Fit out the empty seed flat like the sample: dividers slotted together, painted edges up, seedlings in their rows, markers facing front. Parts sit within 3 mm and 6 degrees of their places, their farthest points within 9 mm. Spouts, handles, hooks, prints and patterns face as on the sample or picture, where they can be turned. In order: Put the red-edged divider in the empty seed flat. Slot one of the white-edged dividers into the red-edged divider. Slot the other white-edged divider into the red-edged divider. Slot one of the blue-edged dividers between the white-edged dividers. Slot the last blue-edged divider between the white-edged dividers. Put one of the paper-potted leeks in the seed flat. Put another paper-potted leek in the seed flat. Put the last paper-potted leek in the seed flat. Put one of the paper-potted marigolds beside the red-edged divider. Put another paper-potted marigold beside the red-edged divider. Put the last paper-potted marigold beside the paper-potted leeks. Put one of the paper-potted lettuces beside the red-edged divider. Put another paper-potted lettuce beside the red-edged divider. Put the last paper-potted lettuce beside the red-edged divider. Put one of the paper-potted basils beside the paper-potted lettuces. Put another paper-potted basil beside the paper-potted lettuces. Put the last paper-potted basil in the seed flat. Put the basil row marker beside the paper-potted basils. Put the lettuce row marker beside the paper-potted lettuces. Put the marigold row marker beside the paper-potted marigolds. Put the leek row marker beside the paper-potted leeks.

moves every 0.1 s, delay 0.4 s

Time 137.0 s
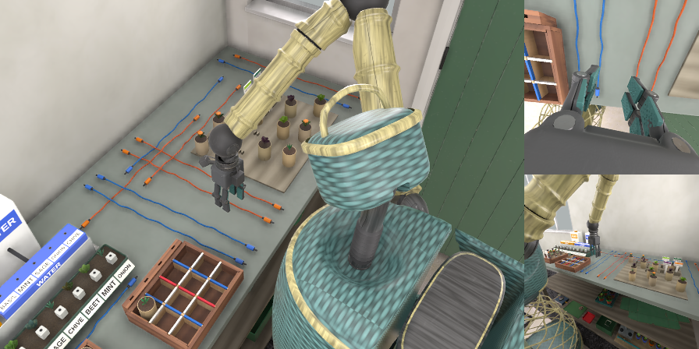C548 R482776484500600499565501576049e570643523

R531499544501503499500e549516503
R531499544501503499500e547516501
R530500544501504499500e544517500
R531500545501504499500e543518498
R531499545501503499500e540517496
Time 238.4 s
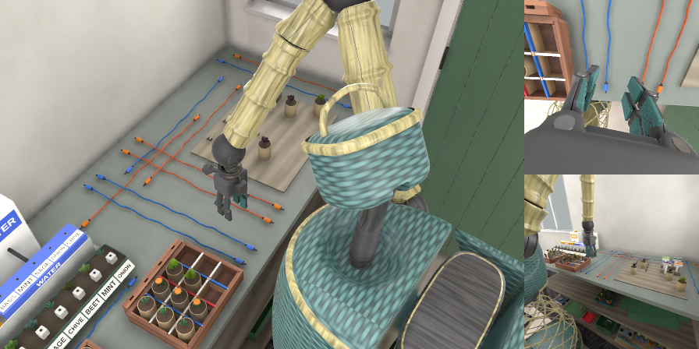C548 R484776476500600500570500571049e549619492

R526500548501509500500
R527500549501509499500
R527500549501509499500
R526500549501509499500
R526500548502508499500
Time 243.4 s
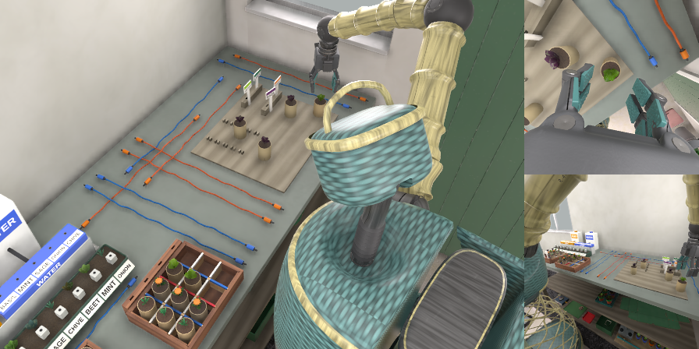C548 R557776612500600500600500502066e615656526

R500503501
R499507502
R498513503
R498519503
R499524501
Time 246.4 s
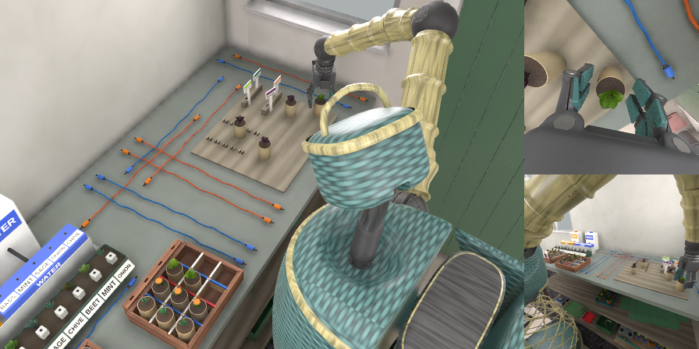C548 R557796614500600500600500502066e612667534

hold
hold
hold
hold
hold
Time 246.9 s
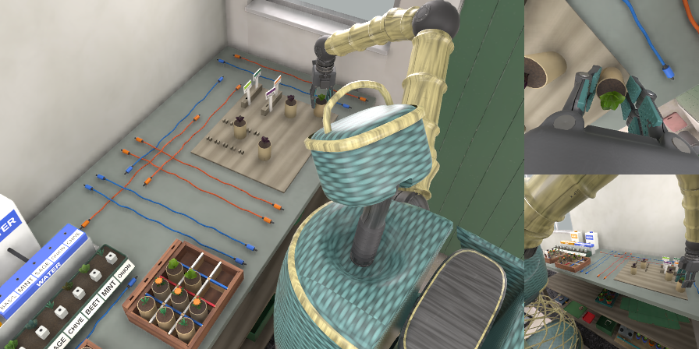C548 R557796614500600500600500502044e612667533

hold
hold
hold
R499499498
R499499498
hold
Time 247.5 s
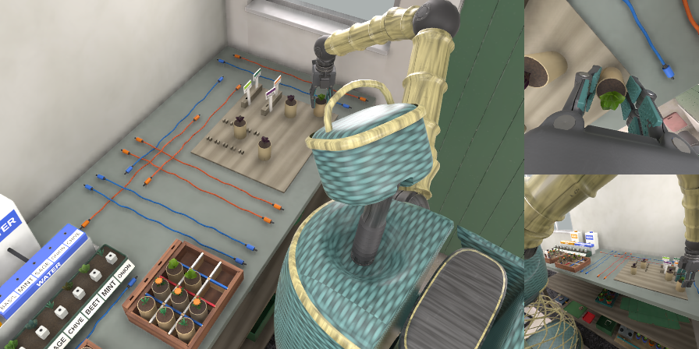C548 R557795614500600500600500502044e612666533

hold
R500496500
R500490500
R500481499
R499473497
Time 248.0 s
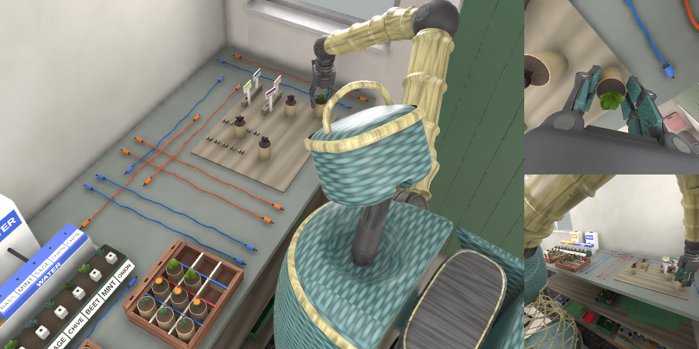C548 R556795613500600500600500502044e612666533

R496463493500499500500
R493457486500498500500
R488457475500496500500
R483462464500494500500
R479472456500493499500e506479482
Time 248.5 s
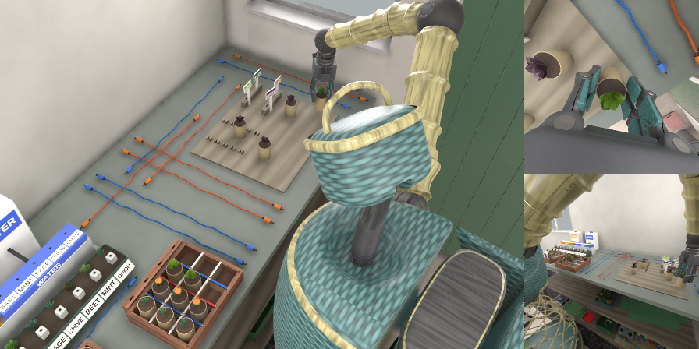C548 R556783613499600500600501503044e614660529

R476482451500492499500
R475491449499491500500
R475496449499492500500
R476499450499492500500
R478502451499491500500
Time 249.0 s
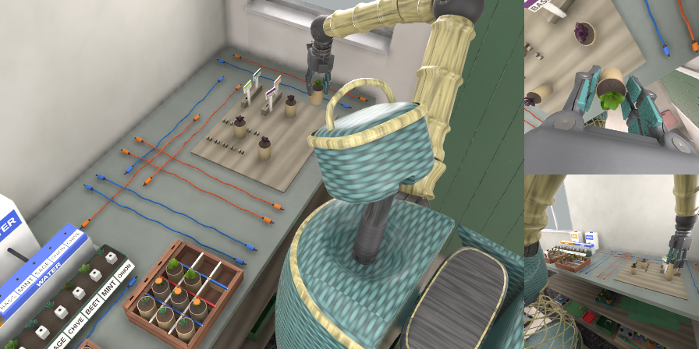C548 R548766593500600501599500514044e616643517

R479503453499492500500e498491493
R479503454499492501500e496491493
R478501452499491501500
R475499448499491500500
R474498447499492500500
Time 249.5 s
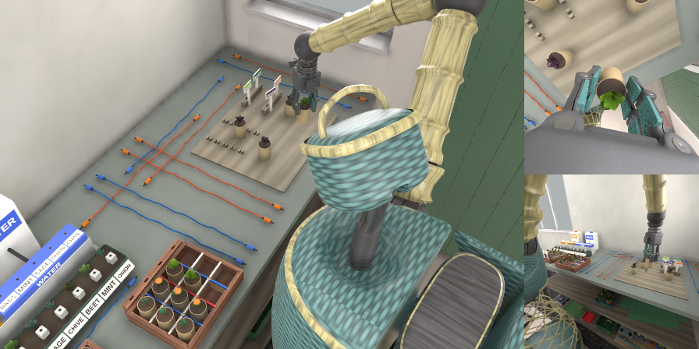C548 R535765565501600501596499529044e613635510

R475498449500492501500
R477499450499492501500
R478501452499492500500
R477501451499492500500
R475499449499492500500
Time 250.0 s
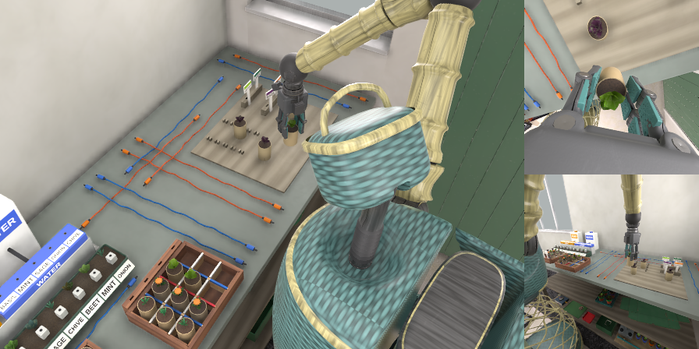C548 R522765537500600501590499545044e605627504

R476499449499491501500
R477500451499491501500e476493494
R476500451499492501500e473493493
R475499450499492501500
R476499449499492500500
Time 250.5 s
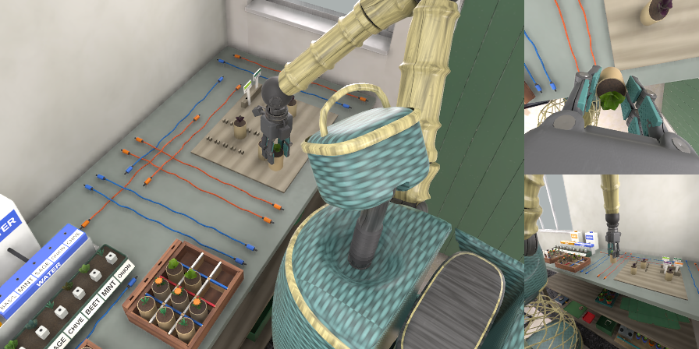C548 R510765510500600501581499558044e591620499

R476499450499492500500
R476500450499491501500
R476500451499491501500
R476500450499492500500
R475500450499492501500
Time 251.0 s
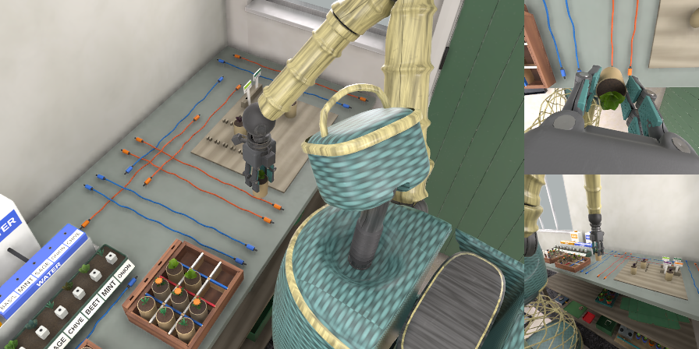C548 R498765482501600501571499570044e573614491

R475500450499492501500
R476499451499492500500
R475499451498492500500
R474501449498493501500
R475504451499495501500
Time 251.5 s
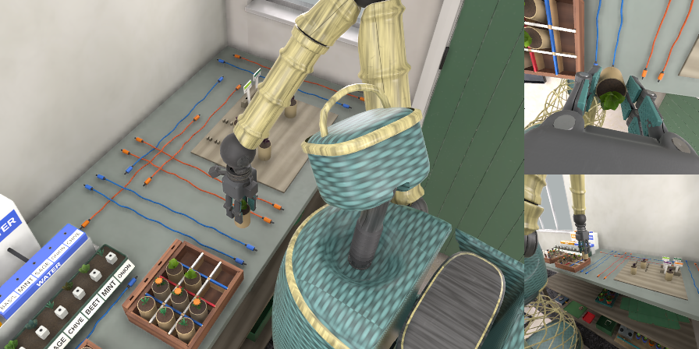C548 R486765455500600501559499581044e552611479

R477508451499497501500
R478515455e457505465
R481522462e456508465
R486525474e461511472
R492525486e469511479
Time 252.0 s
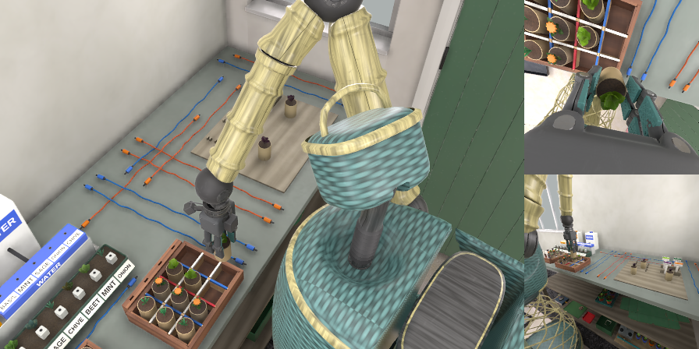C548 R474767428500600501550499587044e531611464

R497518495e480508488
R499511498e489505494
R499505499e495502497
Re498501499
R500500500
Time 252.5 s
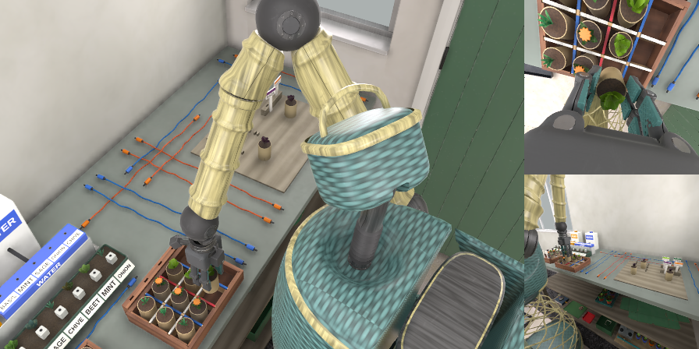C548 R468779415500600500550500587044e512616449

hold
hold
hold
hold
hold
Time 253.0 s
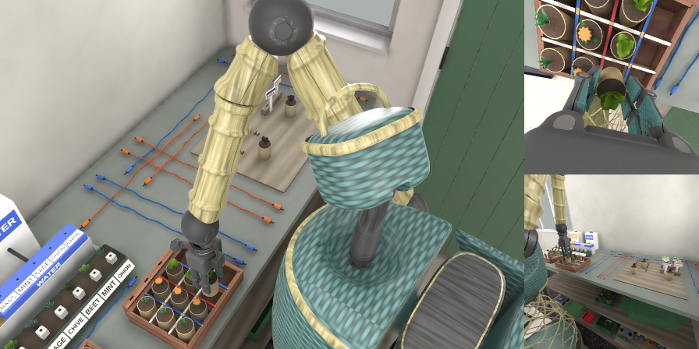C548 R468781415499600500550500587044e511616448

R500500501
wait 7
Re500505517
Re500510529
Re499511530
Re499512530
R500501500e498511525
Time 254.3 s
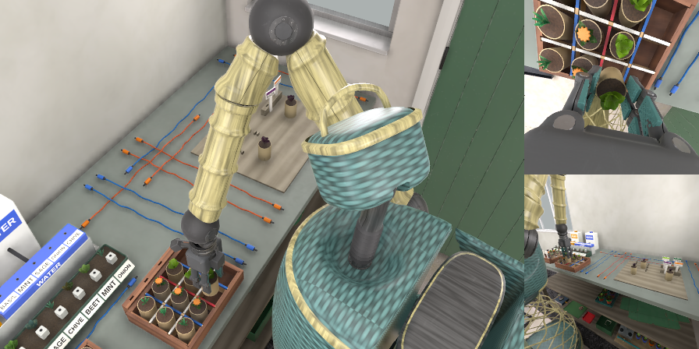C548 R468781415500600500550500587044e511617451

R501505500e495510515
R501511501500499500500
R501517501
R501521500
R501524500
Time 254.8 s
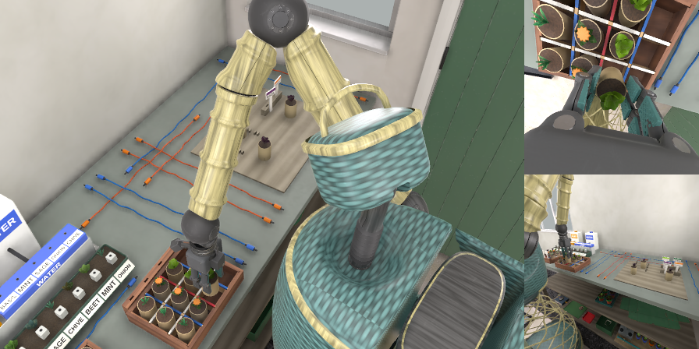C548 R468782416499600500550500587044e509623465

R501521500
R500515500
R500509500500500500500
R500505500
R500503500
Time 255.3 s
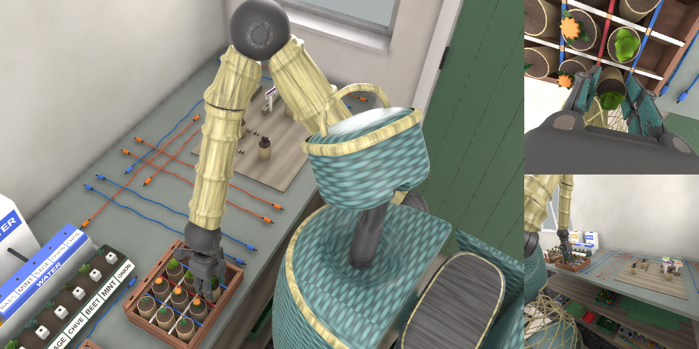C548 R469793416500600500549500587044e499627457

hold
hold
R500500500500500500505
hold
hold
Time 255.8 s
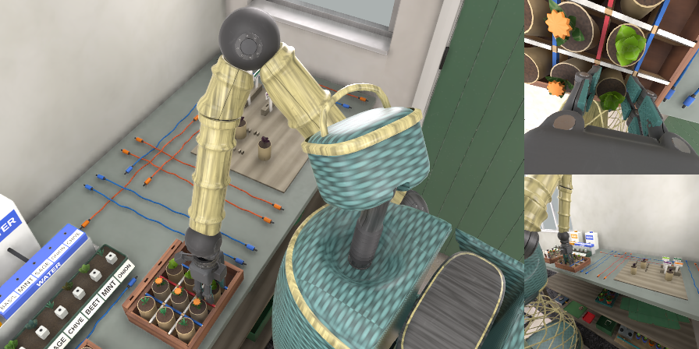C548 R468796416500600500549500587044e497628454

hold
R500500500
hold
R500499500
R500495500
R500491500
R500486500
R500481500
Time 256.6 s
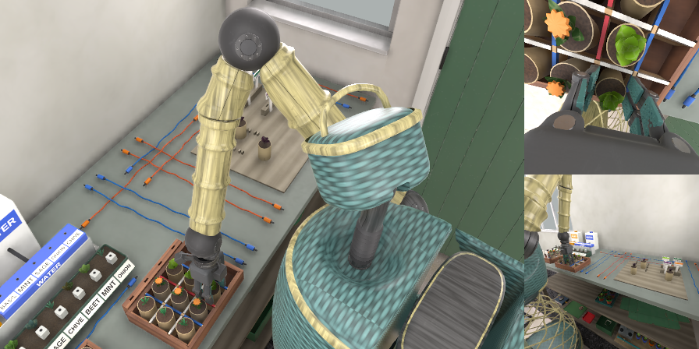C548 R468796416500600500549500587049e497628454

R500474500
R502470505
R506472520500503500500
R510478536500507500500
R513486546500511500500
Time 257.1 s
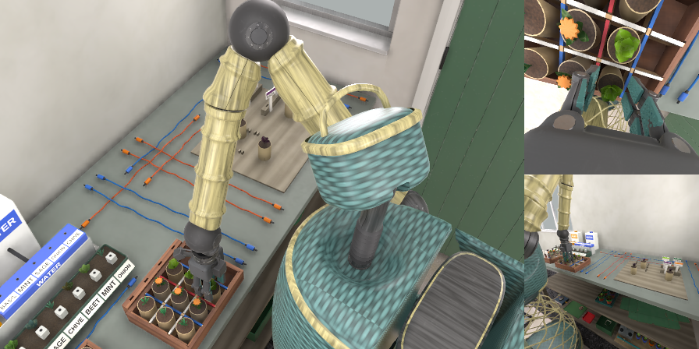C548 R468789416500600500549500587050e505625462

R514493550500515499500
R514497550500518499500
R514499550500519500500
R514500549501518500500
R514500550501518499500
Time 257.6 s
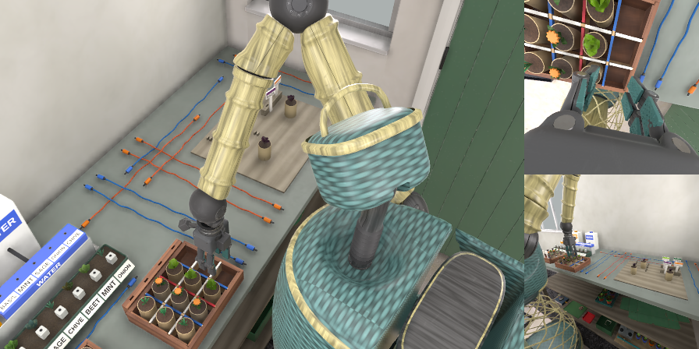C548 R473777433499600500559501580050e526621480

R513501550501518499500
R513501550501519499500e528501515
R514500550502519500500e528502514
R514500550502518500500e527502512
R513500550501518499500e524502510
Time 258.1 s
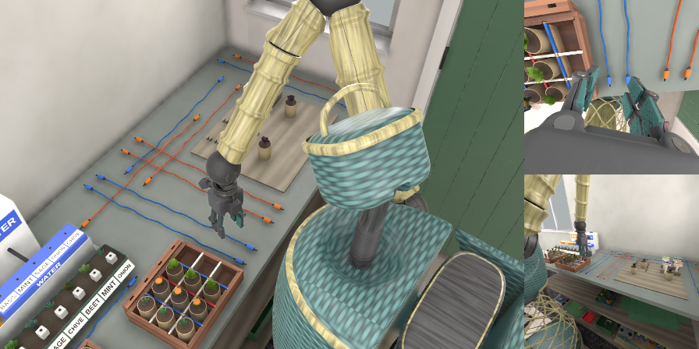C548 R480776461500600499583501555049e544621493

R513500551501519499500e523503510
R513500550501519500500
R513500550501519500500
R513500550501518499500
R513500551502518499500
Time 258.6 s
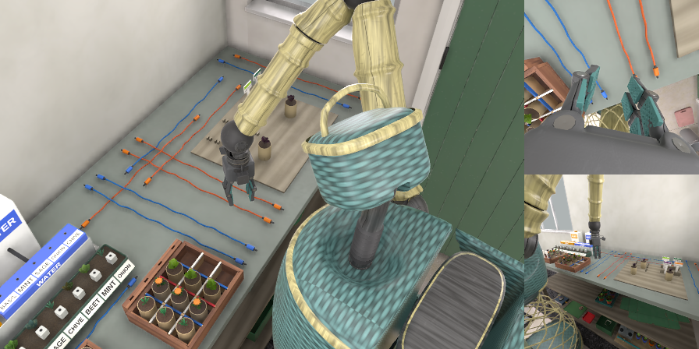C548 R487776488500600499597500523050e560623502

R513500552502519499500
R513500550501518500500
R514500551501519500500
R514500551501518499500
R512500548501515499500
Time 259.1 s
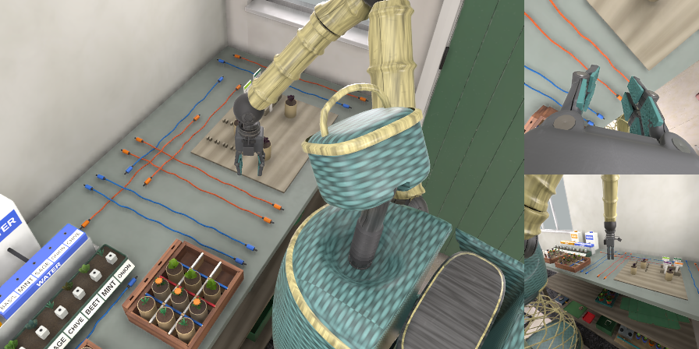C548 R494777516500600499599500488050e571627508

R511500545501512500500
R510500536501508500500e509509509
R508499528501505499500e507508507
R504499518
R502499510
